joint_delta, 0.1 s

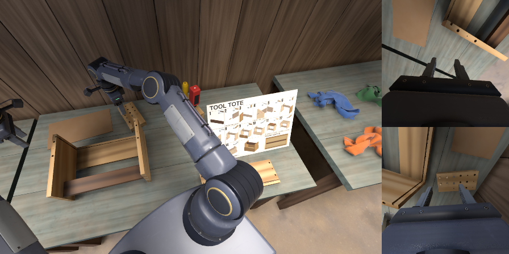R joints -3 77 20 32 -40 78 -70, 682 -118 170, 0 0 -100, 100 -2 0, 66. L joints 2 70 -2 25 -18 85 -92, 691 253 239, 0 0 -100, -100 3 0, 45. Torso joints 593. Base. Head -38 56. Camera 31 -45 835, 44 -34 -83, -61 -79 0

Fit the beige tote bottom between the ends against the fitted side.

R499500500499500501500500 L501500500499500501499500 B525543470 E500500
